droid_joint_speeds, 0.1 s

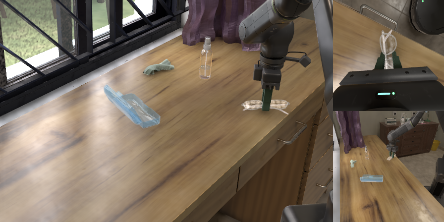R joints 84 54 75 0 51 111, 53 -573 21, 0 0 -100, 26 96 0, 20. Torso joints 387. Camera 588 720 768, -17 -85 -50, -99 17 4

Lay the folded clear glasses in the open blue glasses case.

[-0.02, -0.05, -0.01, 0.00, 0.06, 0.02, 0.83, 0.001]
